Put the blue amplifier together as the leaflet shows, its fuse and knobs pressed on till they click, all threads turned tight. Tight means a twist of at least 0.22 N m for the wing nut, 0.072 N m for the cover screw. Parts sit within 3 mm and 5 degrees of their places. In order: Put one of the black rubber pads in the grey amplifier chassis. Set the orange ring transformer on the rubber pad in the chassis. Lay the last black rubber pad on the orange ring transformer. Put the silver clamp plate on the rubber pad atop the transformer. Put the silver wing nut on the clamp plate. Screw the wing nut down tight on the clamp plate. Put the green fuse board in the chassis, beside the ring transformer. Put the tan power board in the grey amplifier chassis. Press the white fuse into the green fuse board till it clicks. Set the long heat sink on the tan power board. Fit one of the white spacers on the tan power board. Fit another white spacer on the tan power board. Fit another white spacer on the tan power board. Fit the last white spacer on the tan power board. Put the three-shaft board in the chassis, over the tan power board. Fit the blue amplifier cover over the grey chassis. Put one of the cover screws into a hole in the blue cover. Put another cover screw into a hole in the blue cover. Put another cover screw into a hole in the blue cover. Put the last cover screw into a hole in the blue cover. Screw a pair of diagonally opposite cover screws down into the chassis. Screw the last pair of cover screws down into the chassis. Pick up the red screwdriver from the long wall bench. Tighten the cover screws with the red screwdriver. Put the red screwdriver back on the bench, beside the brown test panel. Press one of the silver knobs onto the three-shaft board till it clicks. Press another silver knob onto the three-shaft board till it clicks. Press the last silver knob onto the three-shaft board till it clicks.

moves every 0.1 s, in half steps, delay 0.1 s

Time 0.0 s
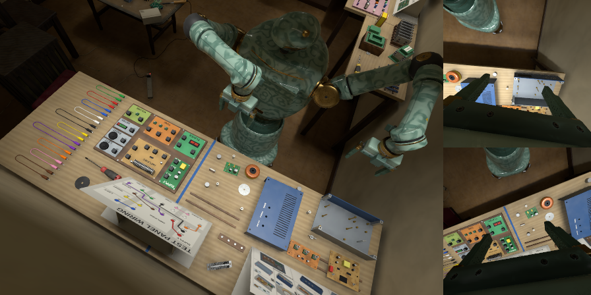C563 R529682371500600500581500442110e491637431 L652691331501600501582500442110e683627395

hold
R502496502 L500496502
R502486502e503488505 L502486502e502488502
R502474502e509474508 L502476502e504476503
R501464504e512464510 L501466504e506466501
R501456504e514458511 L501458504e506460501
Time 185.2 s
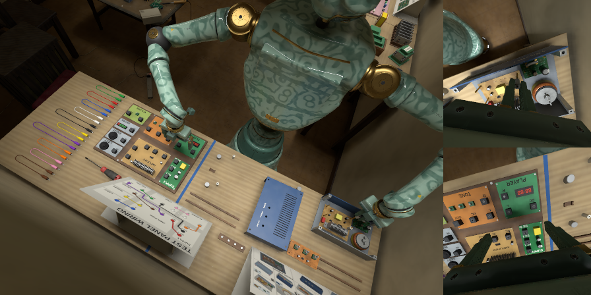C563 R474728366500600500589500455110e456655433 L668738293500600500548500412011e703637336

L500512500
L502512500
L502510500
L500508502
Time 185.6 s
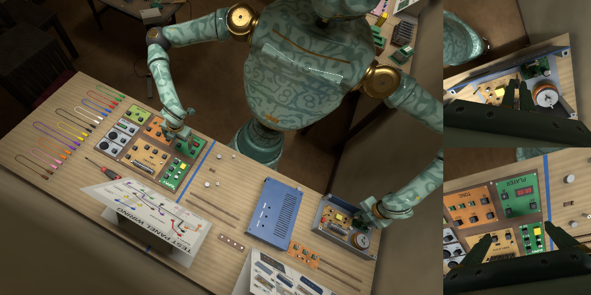C563 R474728366500600500589500455110e456655433 L669740293500600501548501412011e703638335

L500508502
L500506500
L500506500
hold
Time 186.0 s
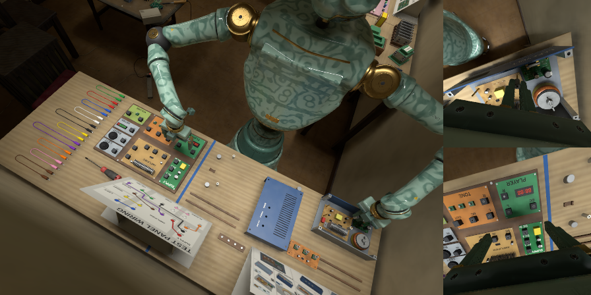C563 R474728366500600500589500455110e456655433 L668742293500600501548501412011e702639335

hold
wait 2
L500506500
L500514500
L500522500
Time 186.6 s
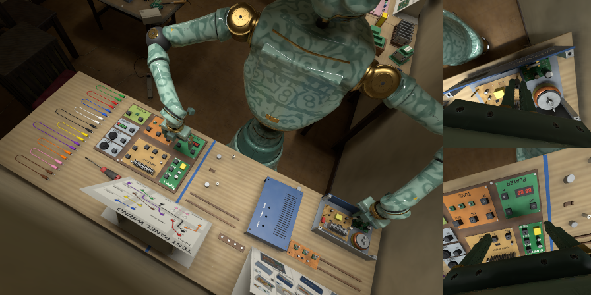C563 R474728366500600500589500455110e456655433 L668743293500600501548501412011e702640334

L500524500
L500520502
L502514502
L500510500
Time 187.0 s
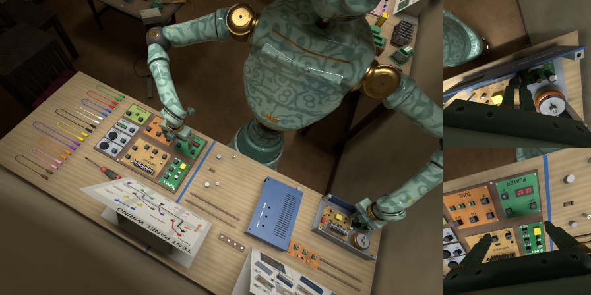C563 R474728366500600500589500455110e456655433 L668748293500600501548501412011e701643333

L500508500
hold
hold
hold
L500502502500500500513
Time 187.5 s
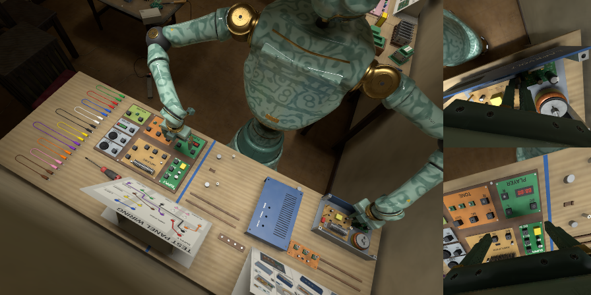C563 R474728366500600500589500454110e456655433 L668749293500600501548501412011e700643333

hold
hold
L502500500
hold
hold
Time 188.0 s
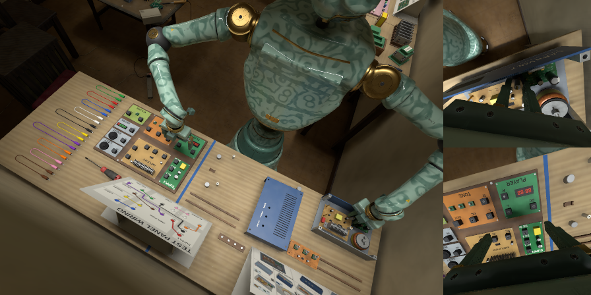C563 R474728366500600500589500455110e456655433 L669749293500600501548501412024e700644333

L500486500
L500462500
L491440505
L480424511
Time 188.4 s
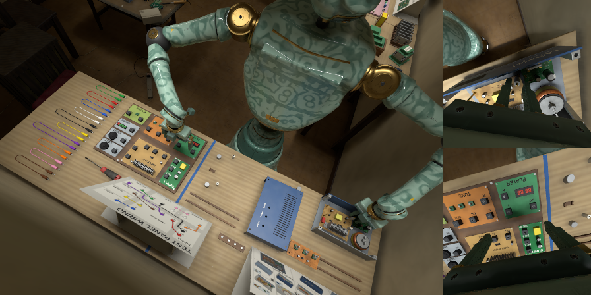C563 R474728366500600500589500455110e456655433 L668742293500600500548500412024e702639335

L457432523
L430460539
L413486548502500500500
L406498551
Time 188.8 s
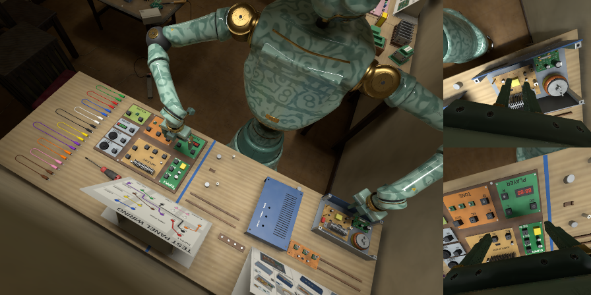C563 R474728366500600500589500454110e456655433 L655733300500600500548500413024e703637336

L406502551
L406502551e469540468
L406502551
L406502551
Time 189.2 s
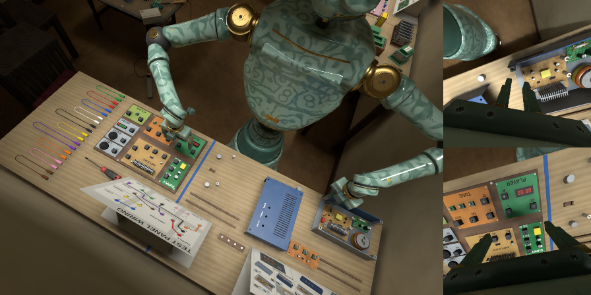C563 R474728366500600500589500455110e456655433 L634733311500600500548500413024e697646329

L408504553
L408502553
L408502553
L406502551
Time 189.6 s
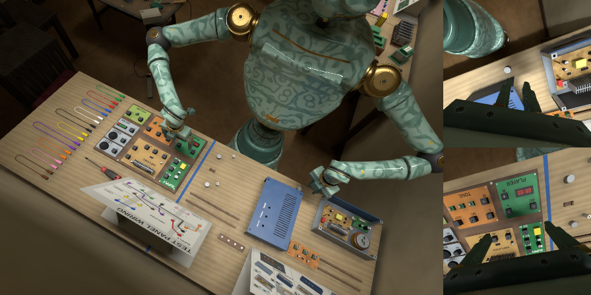C563 R474728366500600500589500455110e456655433 L615734322500600500548500413024e684658322

L406502551502500498500
L408502551
L408502551500500500500
L408502551
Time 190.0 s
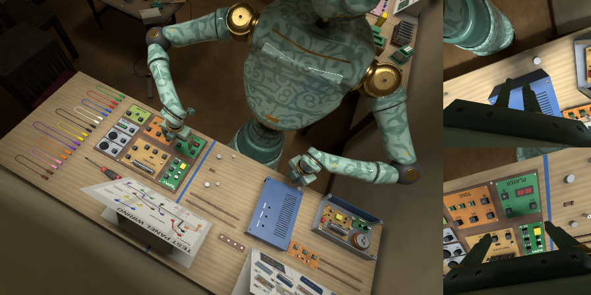C563 R474728366500600500589500455110e456655433 L594734333501600501548500413024e664670316

L406502553
L406500553
L408500551
L408502551
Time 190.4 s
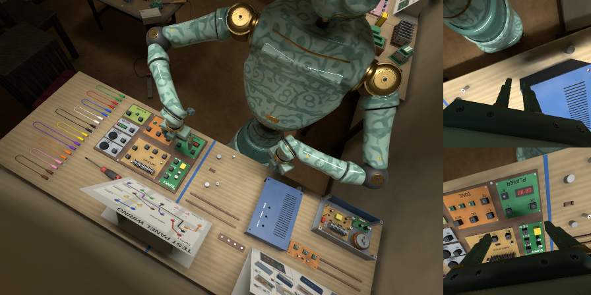C563 R474728366500600500589500455110e456655433 L574735344501600501549500413024e640677315

L408502551
L408500551
L408504551
L410510552
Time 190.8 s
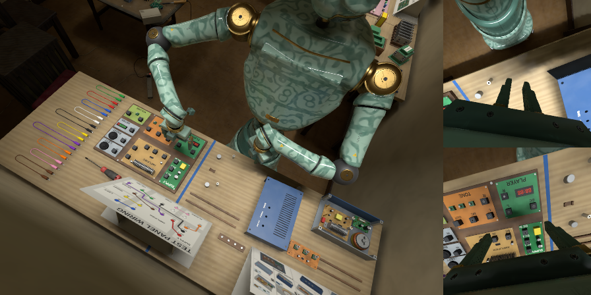C563 R474728366500600500589500455110e456655433 L554736355501600500548500413024e618679321

L419526545
L437546534
L462554522
L482550511
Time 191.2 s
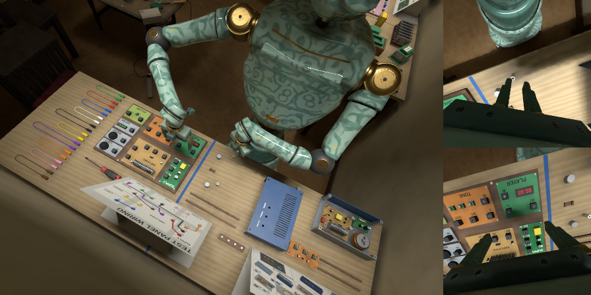C563 R474728366500600500589500455110e456655433 L540744362501600500549500413024e605683331

L495536503
hold
L502504498
hold
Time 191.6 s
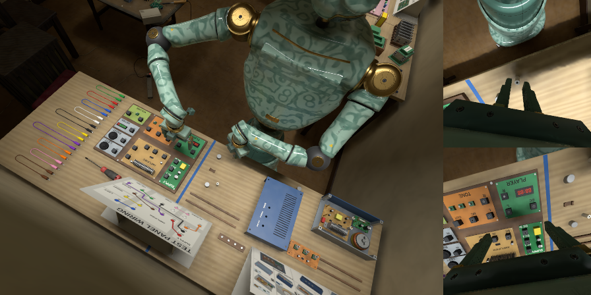C563 R474728366500600500589500455110e456655433 L540748363501600500548500412024e605685333

hold
L498514498
L496526497498500502500
L498526498
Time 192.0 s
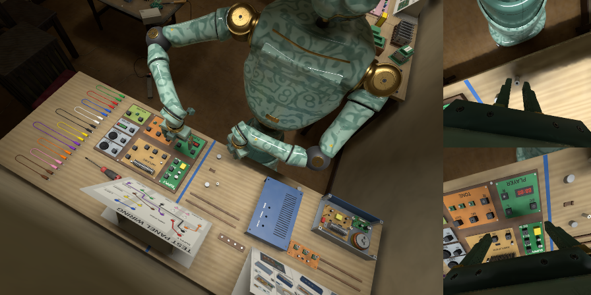C563 R474728366500600500589500455110e456655433 L539751362500600500548500413024e605686334

L500518500
hold
hold
hold
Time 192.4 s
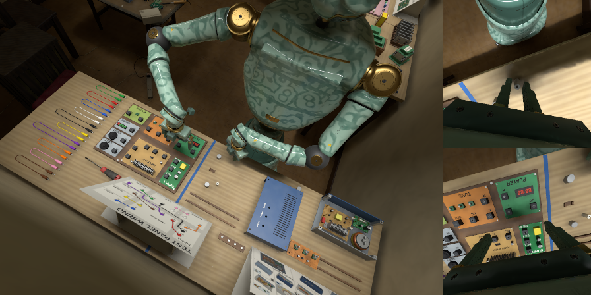C563 R474728366500600500589500455110e456655433 L539754362500600500548500412024e605687335

L500500500500500500476
hold
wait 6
L502492500
L502482500
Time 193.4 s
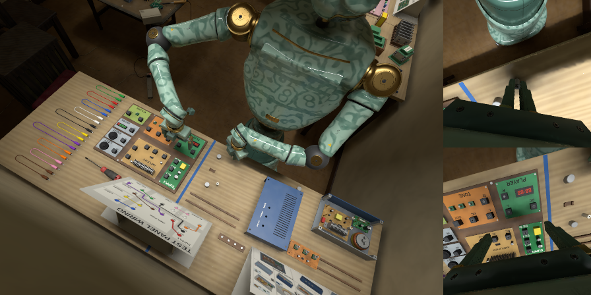C563 R474728366500600500589500455110e456655433 L539754362500600500548500412011e605687335

L502464500500498500500
L502442500500496500500
L511424494500492498500
L528416480500490498500
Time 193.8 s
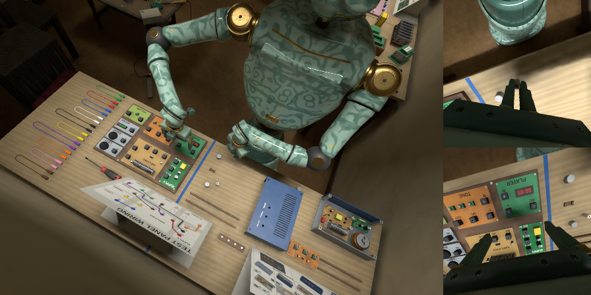C563 R474728366500600500589500455110e456655433 L540744362499600499550500414011e605683330

L550428466500488498500
L573452452500488498500e566478446
L587476442500488498500e587488454
L592490439500488498500
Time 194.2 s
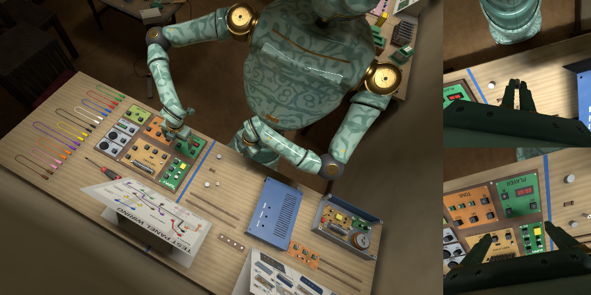C563 R474728366500600500589500455110e456655433 L551731354499600500557500418011e619678319

L592496439500488498500
L592498439500488498500
L594498439500486498500
L594498439500486500500
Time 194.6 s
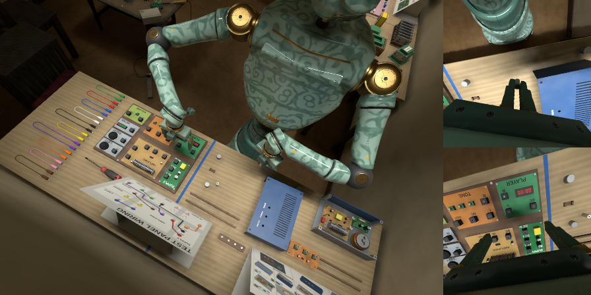C563 R474728366500600500589500455110e456655433 L571730341500600500565500424011e641674313

L592498439500488500500e609478504
L592496439498488500500
L592496439498488498500
L590496438500488498500
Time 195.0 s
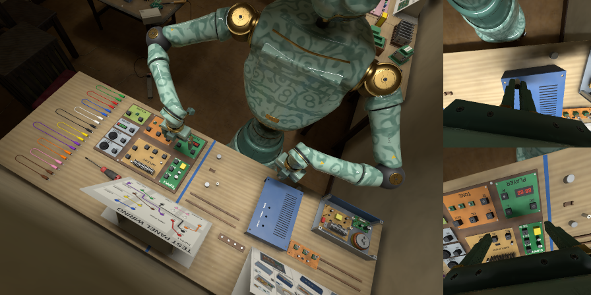C563 R474728366500600500589500455110e456655433 L591729328499600499572500430011e664667315

L589498440500488500500
L589498440500488500500
L592496439498488500500
L592496439498488500500
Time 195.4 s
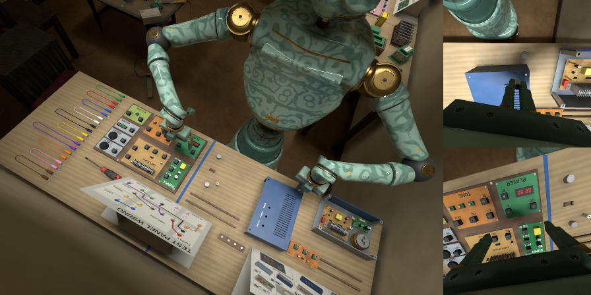C563 R474728366500600500589500455110e456655433 L610729314500600500577500437011e683657320

L590496438500488500500
L590498438500488500500
L583510443500488500500
L571528451498488500500
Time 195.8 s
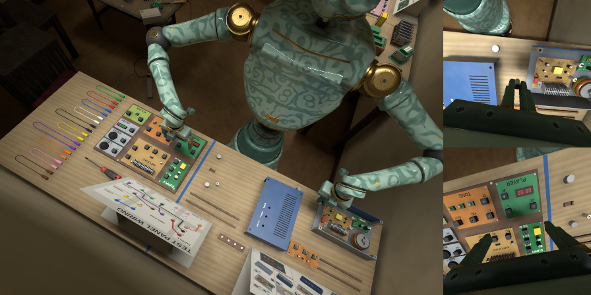C563 R474728366500600500589500455110e456655433 L629729301500600500583500444011e694648327

L548540468498492500500
L523542486498496500500
L505534497
L500516502
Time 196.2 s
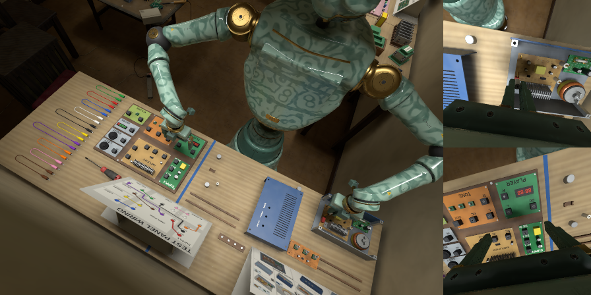C563 R474728366500600500589500454110e456655433 L638737295500600499586500448011e694650328

hold
hold
hold
L500500500
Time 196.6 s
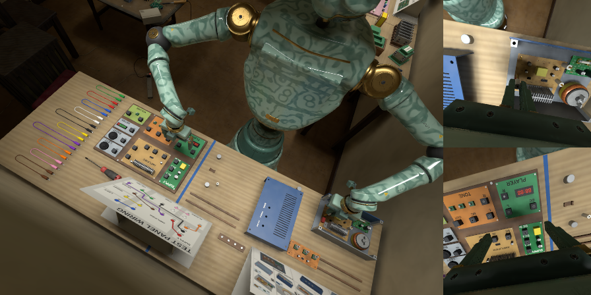C563 R474728366500600500589500455110e456655433 L638738296500600499586500448011e694650328

L500500500502500500500
L500506498
L501510496502500498500
L500512498
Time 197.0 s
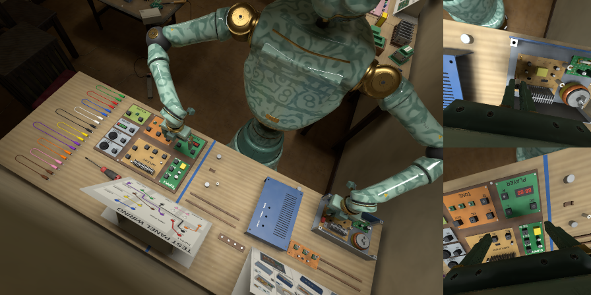C563 R474728366500600500589500455110e456655433 L638739295500600500586500448011e693651327

L500510500
L502508500
L502508500
L500506500
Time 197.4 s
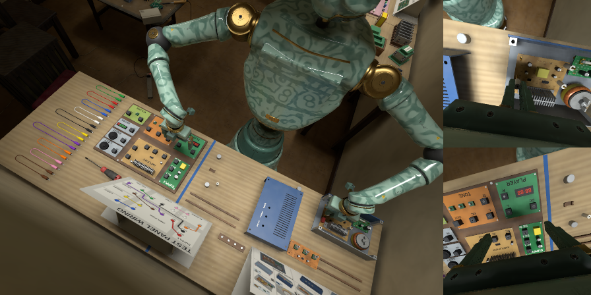C563 R474728366500600500589500455110e456655433 L638742295501600501586500448011e693652327

L500506500
hold
hold
hold
L500506500
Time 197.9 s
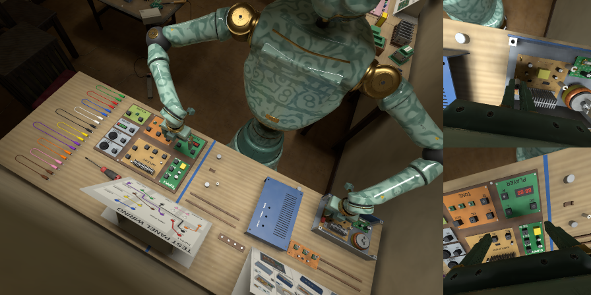C563 R474728366500600500589500455110e456655433 L638742295501600501586500448011e692652327

L500514500
L500522500
L502524500
L502520500
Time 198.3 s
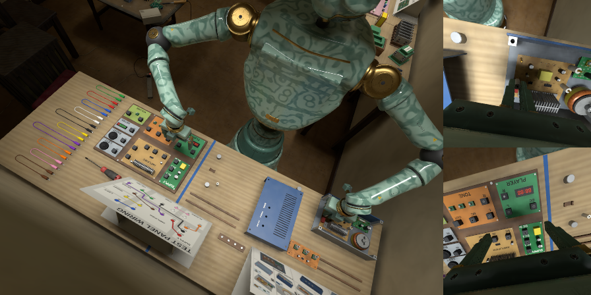C563 R474728366500600500589500455110e456655433 L638747295501600500586500448011e691655327

L500514500
L500510500
L500508500
hold
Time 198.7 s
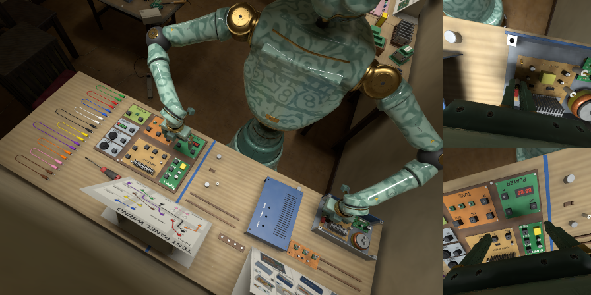C563 R474728366500600500589500455110e456655433 L638749295501600500586500448011e691656327

hold
hold
L502504500500500500510
L502504500500500500508
hold
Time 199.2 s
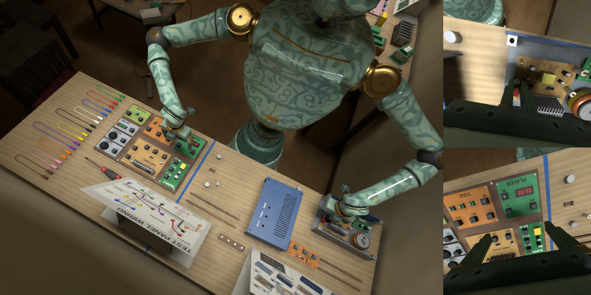C563 R474728366500600500589500455110e456655433 L638749295501600500585499448021e690656327

hold
hold
hold
L500486500
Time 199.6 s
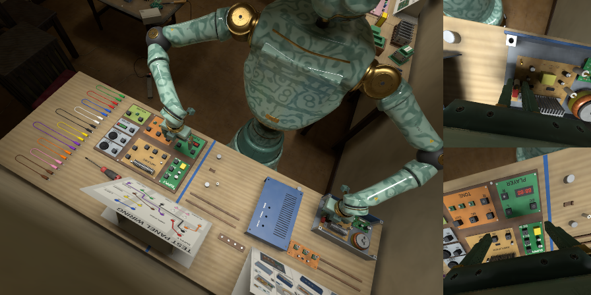C563 R474728366500600500589500455110e456655433 L638749295501600500585500448019e690656327

L500464500
L491440503
L481424507
L457432515
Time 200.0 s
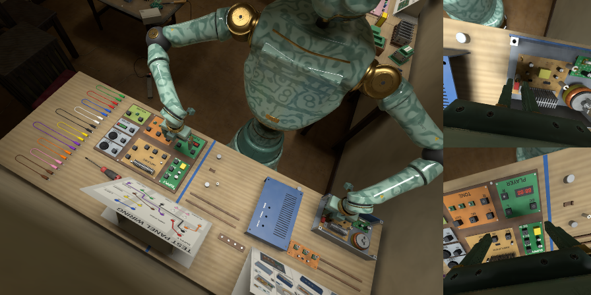C563 R474728366500600500589500455110e456655433 L636738295500600500586500448019e693651327

L427460522502500500500
L406484529
L398498529
L397502531
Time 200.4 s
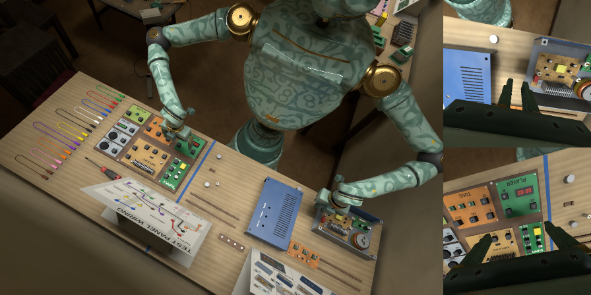C563 R474728366500600500589500455110e456655433 L618733301500600500586500448019e684657321

L399502531
L401502532
L399502531
L399502531
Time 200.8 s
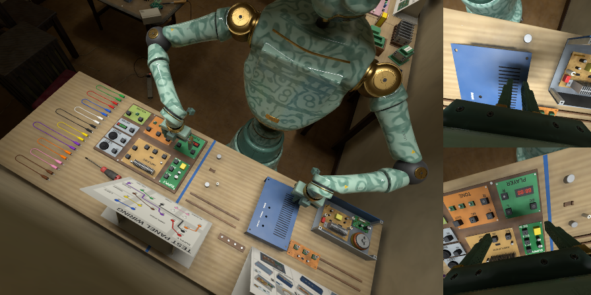C563 R474728366500600500589500455110e456655433 L596733307500600500586500448019e667666315

L399502531500500500500
L401502532
L399502531
L400502529
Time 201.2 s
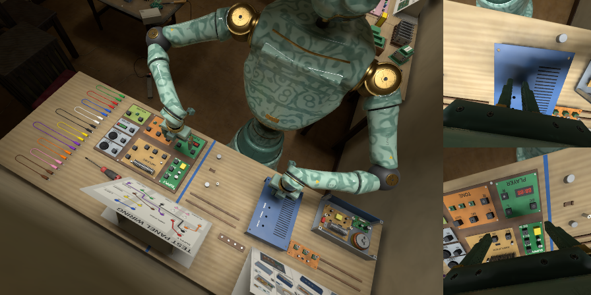C563 R474728366500600500589500455110e456655433 L574734314501600500586500448019e646671312

L400502529
L401502532
L401502532
L400502529
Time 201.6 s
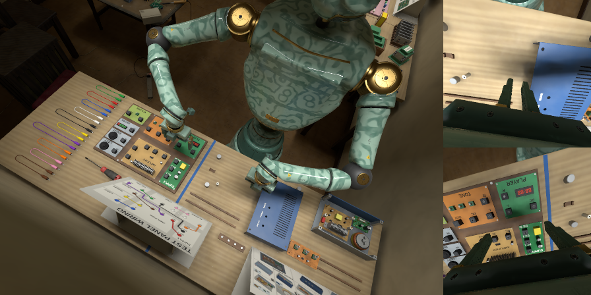C563 R474728366500600500589500455110e456655433 L553735320501600500586499448019e624673314

L400502529
L402506530
L402512530
L414526528
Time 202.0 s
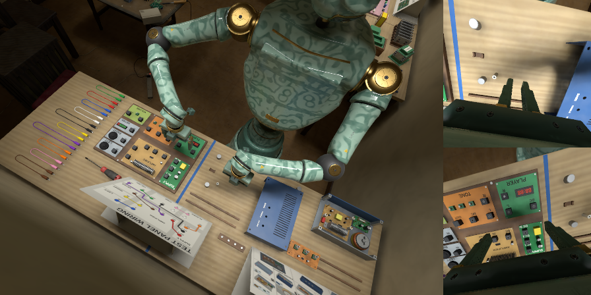C563 R474728366500600500589500455110e456655433 L531737327501600500586499448019e602673323

L433546521500500502500
L459554513
L481550505
L494536501
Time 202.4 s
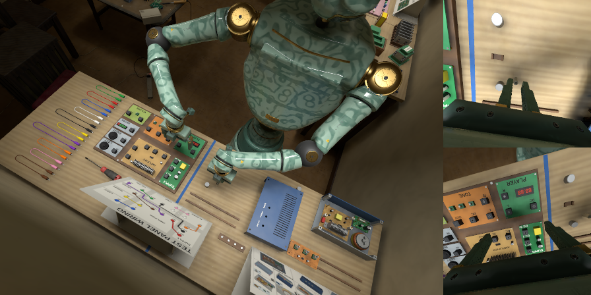C563 R474728366500600500589500455110e456655433 L521746330501600501586499448019e590674334

L500518500
hold
hold
hold
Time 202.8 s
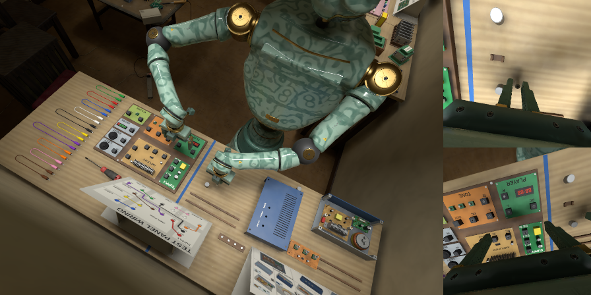C563 R474728366500600500589500455110e456655433 L521749330501600500586500448019e590675335

L498506487500500500505
L495514479
L497518483498500502500
L499518494
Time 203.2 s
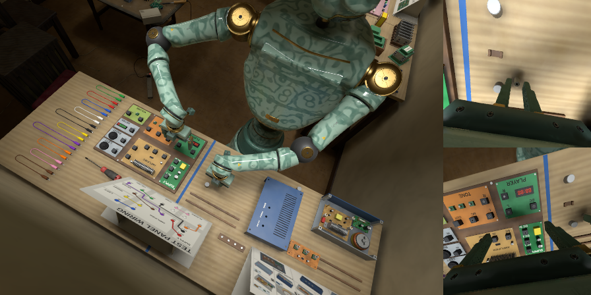C563 R474728366500600500589500454110e456655433 L520751327500600500586500448024e588674336

L502516498
L502512500
hold
hold
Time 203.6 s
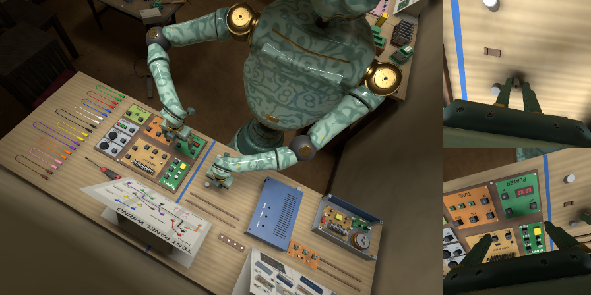C563 R474728366500600500589500455110e456655433 L520754327500600499586500448024e588675338

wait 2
L500500500500500500476
hold
L500498502
hold
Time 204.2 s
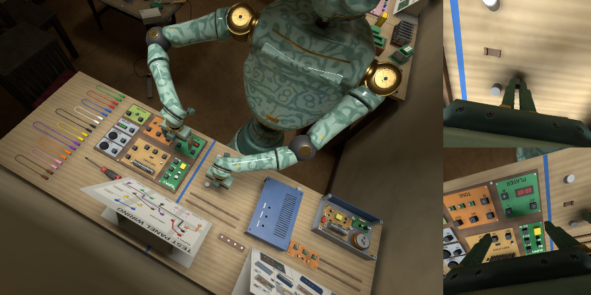C563 R474728366500600500589500455110e456655433 L520754327500600499586500448010e588675338

hold
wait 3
L500494500
L500484500
L500466500500498500500
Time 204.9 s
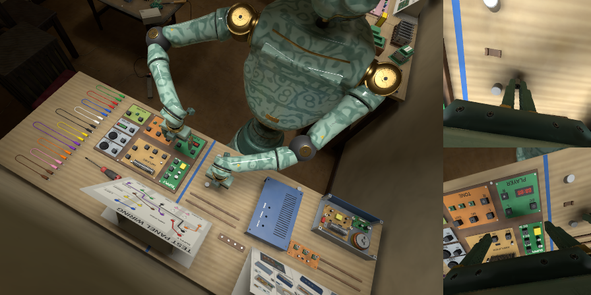C563 R474728366500600500589500455110e456655433 L520752327500600499586500448010e588674337

L502444500500496500500
L513426498500494498500
L531416495500492498500e540480444
L554426491502490498500
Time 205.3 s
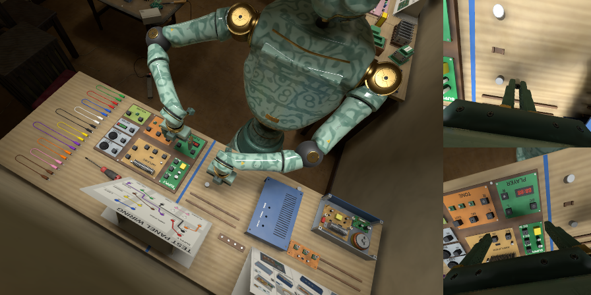C563 R474728366500600500589500455110e456655433 L523738327500600499588500452010e595672328

L581448488502488498500
L596472482502488498500
L605488481500488498500
L607496482500488498500
